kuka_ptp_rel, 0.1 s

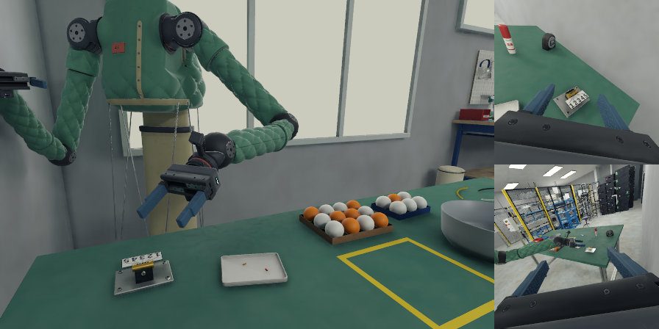R joints 5 16 -9 132 -106 64 -33, 596 -44 339, 35 93 -13, 93 -36 -5, 110. L joints 3 47 -13 102 -142 26 9, 796 464 96, 88 -22 -42, -24 -97 0, 80. Torso joints 821. Camera 1213 698 295, -96 -18 -23, -19 98 0

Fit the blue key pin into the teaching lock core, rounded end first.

L: PTP_REL {A1 -0.16, A2 0.35, A3 0.13, A4 0.49, A5 0.14, A6 0.93, A7 0.25}
